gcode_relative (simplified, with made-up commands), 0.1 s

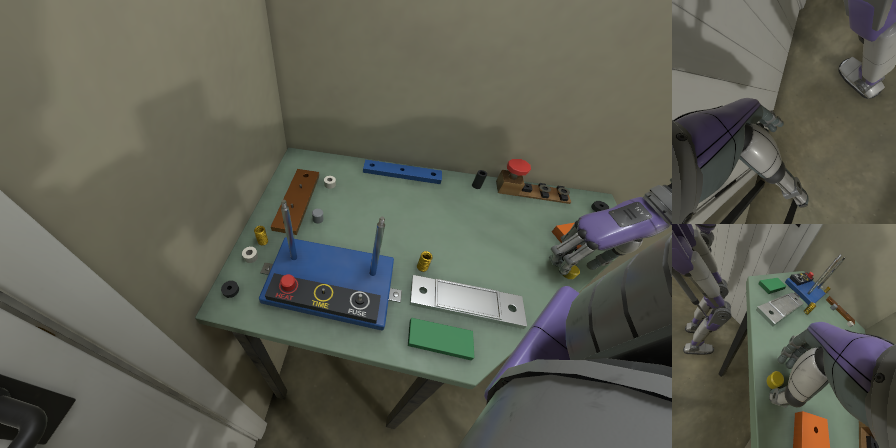R 76 -581 833, 0 0 -100, 65 76 0, 41, tips 15 19 125, 24 75 126, 6 75 125, -10 41 66. L -35 331 403, -62 17 -77, -78 -7 62, 96, tips 15 12 123, 21 -106 124, 4 -106 125, -13 -107 122. Base. Head -42 50. Camera 144 -51 1308, 48 -43 -77, -67 -74 0

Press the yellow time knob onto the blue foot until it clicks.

T1 G91 G1 X-0.3 Y0.4 Z-4.5
